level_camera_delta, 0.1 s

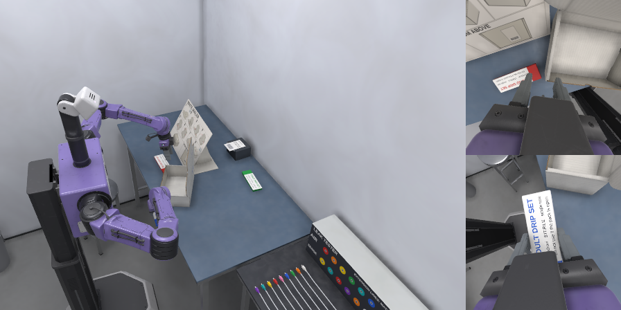R -296 1278 1204, -17 88 44, 93 0 36, 56. L -305 1280 1632, 14 99 -2, -6 -1 -100, 45. Base. Camera 2222, 3 61 79, 100 -4 0

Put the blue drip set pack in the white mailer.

R500500500500500500498 L547532489500495497500
